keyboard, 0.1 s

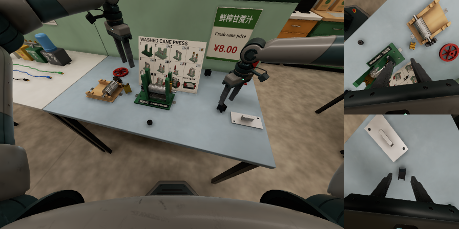R 296 452 442, 0 100 0, -89 0 -45, 63. L -233 315 585, 0 100 -1, -72 0 70, 61. Base. Head 0 52. Camera 1379, 0 80 61, 100 0 0

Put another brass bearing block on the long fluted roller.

L> a14 f18 w4 e3
